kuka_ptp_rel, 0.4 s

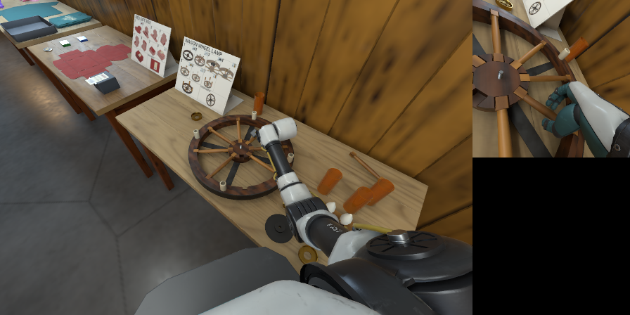R joints 26 14 72 6 -64 11, 570 -366 840, -5 0 -100, 97 -25 -5, 26, tips 15 26 124, 24 67 125, 7 67 125, -10 42 58, -22 41 52. Torso joints 407. Base. Camera 68 -30 1503, 58 -21 -78, -34 -94 0

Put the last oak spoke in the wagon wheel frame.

PTP_REL {A1 -0.15, A2 0.01, A3 0.72, A4 -0.03, A5 -0.57, A6 0.10}
GRIP(27.5)
SET_thumb({thumb_x -0.1, thumb_y 0.9, thumb_z 0.3})
SET_ring({ring_x 0.1, ring_y -0.3, ring_z 4.5})
SET_little({little_x 0.2, little_y -0.5, little_z 3.0})
